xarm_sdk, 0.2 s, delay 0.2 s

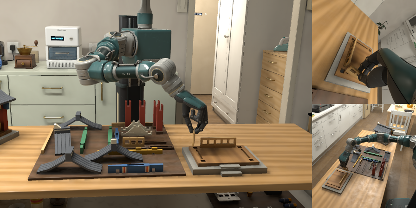R 671 -156 111, 9 -2 -100, 58 81 4, 1, tips 15 39 124, 24 56 125, 5 54 125, -10 43 56, -22 42 51. Base. Camera 1538 -848 480, -82 51 -25, 52 85 3
arm.set_servo_cartesian([670.8, -156.4, 111.1, 177.6, 4.9, 144.4])
arm.set_gripper_position(9)
arm.move_thumb(15.3, 39.0, 124.4)
arm.move_index(23.6, 55.8, 125.5)
arm.move_middle(5.1, 54.2, 125.2)
arm.move_ring(-9.7, 42.8, 56.1)
arm.move_little(-22.2, 42.1, 51.0)
base.move(0.0, 0.0, 0.0)

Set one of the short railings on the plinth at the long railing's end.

arm.set_servo_cartesian([697.0, -151.1, 93.1, 177.8, 7.0, 157.1])
arm.set_gripper_position(0)
arm.move_thumb(16.3, 53.2, 119.2)
arm.move_index(22.2, 48.8, 123.0)
arm.move_middle(5.5, 46.0, 121.2)
arm.move_ring(-9.8, 43.0, 56.1)
arm.move_little(-22.0, 42.1, 51.0)
base.move(-0.3, -0.1, 0.0)
